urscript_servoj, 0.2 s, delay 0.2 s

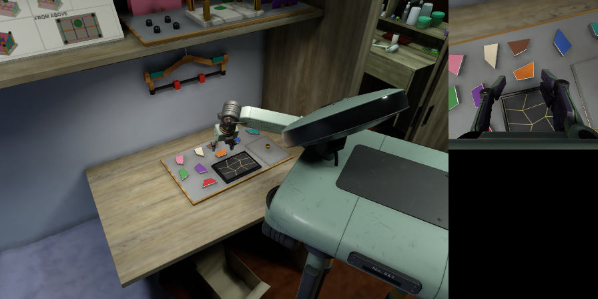R joints 95 100 -73 116 -94 88 61, 646 -293 81, 33 -23 -91, -61 -79 -3, 66. Torso joints 589. Base. Camera 41 593 943, 43 -64 -63, -84 -54 -2
servoj([1.6506, 1.7433, -1.2726, 2.0308, -1.6334, 1.5360, 1.0724])
rq_move(114)
set_torso([0.589])
set_base([0.000, 0.000, 0.0000])

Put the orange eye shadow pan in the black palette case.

servoj([1.4463, 1.7528, -1.3732, 1.6399, -1.4110, 1.7190, 0.8977])
set_base([0.000, 0.000, -0.0002])
